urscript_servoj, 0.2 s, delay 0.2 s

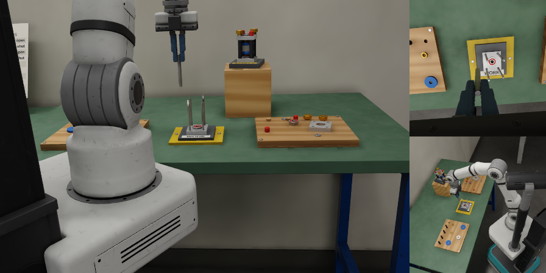R joints -28 17 104 0 58 -7, 494 232 230, 0 1 -100, 56 -83 0, 9. Torso joints 522. Base. Camera -334 -543 383, 72 61 -33, 63 -78 -4
servoj([-0.4881, 0.3008, 1.8185, 0.0067, 1.0147, -0.1140])
rq_move(235)
set_torso([0.522])
set_base([0.000, 0.000, 0.0000])

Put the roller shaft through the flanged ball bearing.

servoj([-0.3986, 0.3824, 1.9452, 0.0003, 0.8073, -0.2000])
rq_move(255)
set_base([0.000, 0.000, 0.0002])
